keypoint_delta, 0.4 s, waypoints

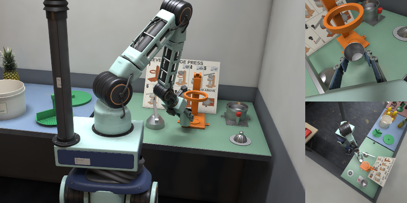R 186 687 1443, 44 68 59, 81 -1 -59, 54. Base. Camera 771, 1 39 92, 100 -4 0

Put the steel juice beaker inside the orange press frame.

R525507541508500495494500506 B500500500
